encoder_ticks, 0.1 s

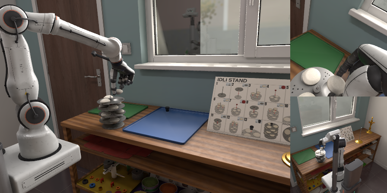R joints 22 -8 121 26 53 -64, 537 -49 1033, -3 21 -98, 99 15 0, 27, tips 21 34 176, 22 101 178, 9 63 94, -14 59 84, -31 58 76. Torso joints 461. Base. Camera -398 -873 1312, 80 55 -25, 55 -83 -6
2299,1959,3421,2339,2653,1322,27,21,34,176,22,101,178,9,63,94,-14,59,84,-31,58,76,461,0,0,2048

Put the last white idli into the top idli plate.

2298,1968,3433,2358,2634,1309,12,22,38,175,22,96,177,9,63,94,-15,59,84,-30,58,76,461,0,0,2048
